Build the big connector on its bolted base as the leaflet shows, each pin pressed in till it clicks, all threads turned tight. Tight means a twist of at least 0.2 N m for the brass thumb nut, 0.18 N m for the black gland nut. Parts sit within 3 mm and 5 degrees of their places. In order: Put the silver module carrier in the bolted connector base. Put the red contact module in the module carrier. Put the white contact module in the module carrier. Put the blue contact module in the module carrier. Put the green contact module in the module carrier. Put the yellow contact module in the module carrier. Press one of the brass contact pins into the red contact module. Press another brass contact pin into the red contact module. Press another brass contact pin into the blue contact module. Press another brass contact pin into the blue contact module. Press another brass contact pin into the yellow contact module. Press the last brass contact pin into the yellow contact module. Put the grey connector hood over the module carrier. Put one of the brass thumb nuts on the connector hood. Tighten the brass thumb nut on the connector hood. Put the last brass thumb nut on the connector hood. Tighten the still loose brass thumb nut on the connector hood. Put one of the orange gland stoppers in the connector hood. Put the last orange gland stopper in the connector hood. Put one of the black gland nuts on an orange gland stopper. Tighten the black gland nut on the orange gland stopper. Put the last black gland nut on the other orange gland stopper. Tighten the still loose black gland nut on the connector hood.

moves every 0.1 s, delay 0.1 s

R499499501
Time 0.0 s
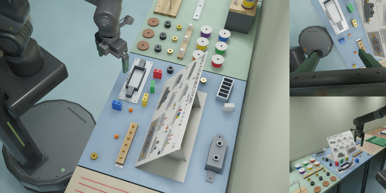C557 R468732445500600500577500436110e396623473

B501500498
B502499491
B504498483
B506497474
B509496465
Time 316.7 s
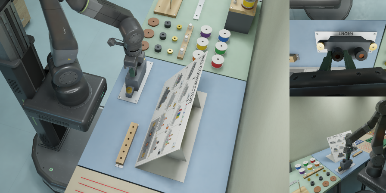C557 R485771465500600500540500592030e425643458

R500500500500555500500
R500500500500555500500
R500500500500555500500
R500500500500555500500
R500500500500556500500
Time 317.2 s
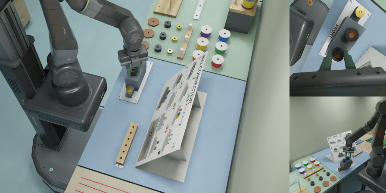C557 R485771465500600500599500513030e425643457

R500500500500556500500
R500500500500555500500
R500500500500555500500
R500500500500555500500
R500500500500555500500
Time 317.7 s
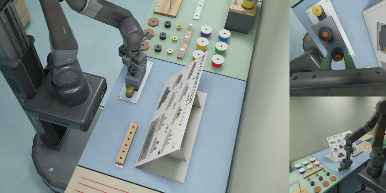C557 R485771465500600500570500428030e425643457

R500500500500556500500
R500500500500556500500
R500500500500555500500
R500500500500555500500
R500500500500555500500
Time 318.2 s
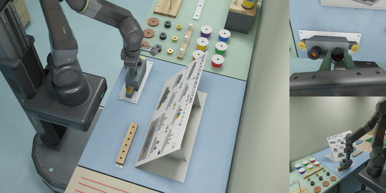C557 R485771465500600500465500406030e425643457

R500500500500556500500
R500500500500556500500
R500500499500555500500
R500500499500555500500
R500500499500555500500
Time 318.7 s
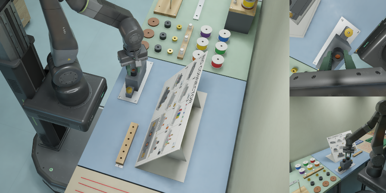C557 R485771465500600500402500482030e425643458

R500500499500555500500
R500500499500556500500
R500500499500556500500
R500500500500543500500
R500500500500521500500
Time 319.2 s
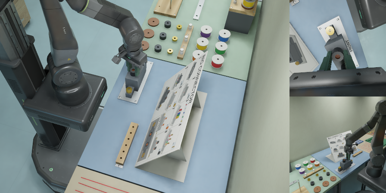C557 R485771465500600500433500574030e425643458

hold
hold
R500500499500500500510
R500500499500500500506
hold
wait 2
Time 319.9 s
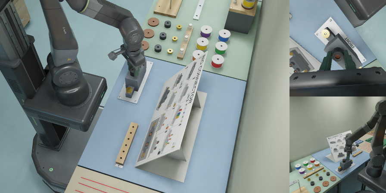C557 R485771465500600500441500581036e425643458

R500500500
R500500500500496500500
R500500500500477500500
R500499500500457500500
R499499500500447500500
R499500500500445500500
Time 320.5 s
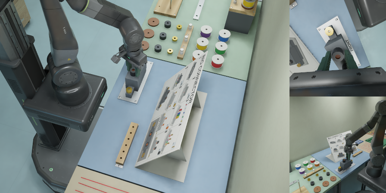C557 R485771465500600500413500549036e425643458

R500500499500445500500
R500500499500445500500
R500500500500445500500
R500500500500444500500
R500500500500444501500
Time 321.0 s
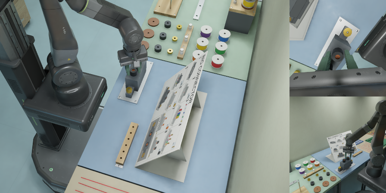C557 R485771465500600500413500450036e425643457

R500499500500445501500
R500500500500445500500
R500500499500445500500
R500500499500445500500
R500500500500445500500
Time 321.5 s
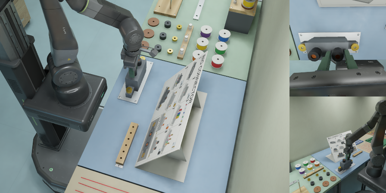C557 R485771465500600500498500400036e425643458

R500500500500445500500
R500499500500445500500
R500499500500445500500
R499500500500445500500
R500500500500444500500
